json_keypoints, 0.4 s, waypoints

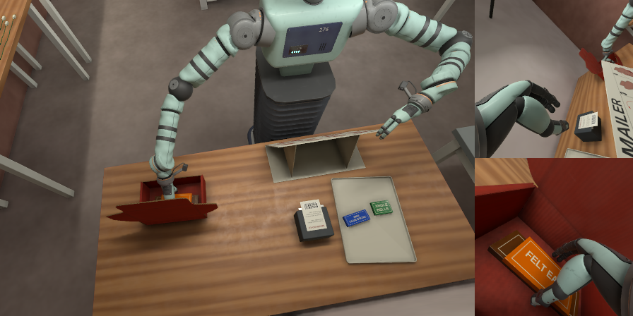R 483 -590 36, 0 0 -100, 100 -10 0, 72, tips 12 -3 104, 18 81 105, 3 81 105. L 441 165 339, 25 -43 -87, -49 72 -49, 26, tips 13 -20 105, 18 -59 105, 3 -59 106. Base. Camera 808 -324 1053, -43 1 -90, 12 99 -4
{"right": {"points": [483.4, -589.7, 155.7, 437.5, -585.2, 35.8, 528.7, -594.2, 35.5], "thumb": [12.4, -2.8, 104.5], "index": [18.0, 81.5, 105.4], "middle": [3.0, 81.3, 105.3]}, "left": {"points": [410.7, 216.5, 443.7, 429.4, 181.7, 328.0, 452.1, 148.7, 350.8], "thumb": [12.6, -19.9, 104.7], "index": [17.9, -58.7, 105.4], "middle": [3.2, -58.5, 105.6]}, "base": [0.0, 0.0, 0.000]}

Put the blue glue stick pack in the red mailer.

{"right": {"points": [478.8, -575.4, 234.7, 437.1, -570.9, 114.8, 519.8, -579.9, 114.5], "thumb": [12.4, 2.2, 104.5], "index": [18.0, 76.5, 105.4], "middle": [3.0, 76.3, 105.3]}, "left": {"points": [410.4, 216.6, 443.7, 429.3, 181.8, 328.1, 451.9, 148.9, 350.9], "thumb": [12.8, -20.4, 104.6], "index": [17.8, -58.0, 105.1], "middle": [3.2, -58.5, 105.7]}}
